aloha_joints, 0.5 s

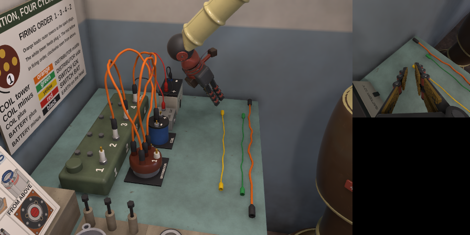R joints 56 26 54 57 -31 67 -36, 229 -531 882, -57 0 -82, 2 100 -1, 22. Torso joints 265. Base. Camera 969 184 1471, -51 -65 -55, -78 62 0
[0.981, 0.462, 0.948, 0.994, -0.541, 1.165, -0.629, 0.16, 0.265, 0.000, 0.000, 0.000]

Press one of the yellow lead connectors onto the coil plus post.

[1.180, 0.347, 0.997, 1.062, -0.095, 1.003, -0.212, 0.16, 0.265, 0.000, 0.000, 0.000]
